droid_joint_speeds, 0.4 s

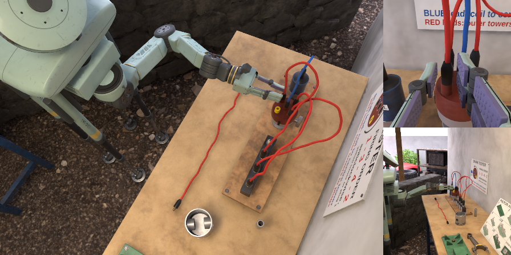R joints -95 73 70 129 143 48 -45, 767 234 178, 99 9 -11, 9 -100 0, 26. Torso joints 584. Camera 860 -307 1145, -28 28 -92, 87 48 -11

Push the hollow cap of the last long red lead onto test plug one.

[-0.42, 0.31, -0.03, 0.16, -0.61, -0.25, 0.40, 0.74, 0.000]
